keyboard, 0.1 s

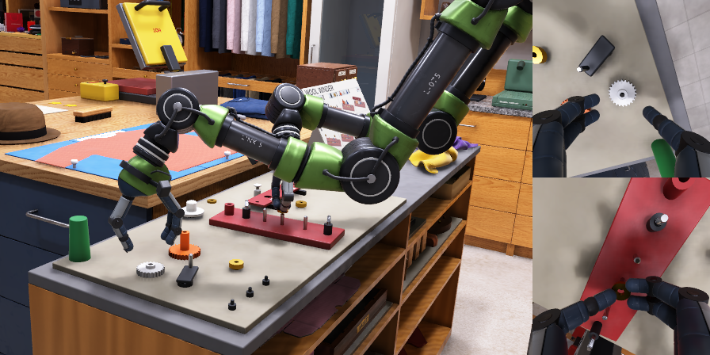R 55 420 1247, -1 100 -8, -12 7 99, 11, tips 0 -14 129, 12 14 131, -12 14 131. L -193 404 1013, 5 100 3, -85 6 -52, 56, tips 0 37 146, 12 -36 146, -12 -36 146. Base. Camera 480, 1 27 96, 100 -5 0

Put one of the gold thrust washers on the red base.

R> f2 x11
